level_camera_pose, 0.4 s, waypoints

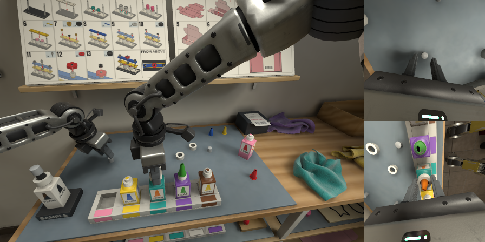R -70 327 261, -1 100 0, 24 0 -97, 32. L -283 394 407, 11 95 29, 93 0 -38, 33. Base. Camera 452, 0 53 85, 100 0 0
R483582315499600500524500403032 L429599352511595529593500462033 B500500500

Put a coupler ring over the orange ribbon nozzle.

R483582315500600500577500437046
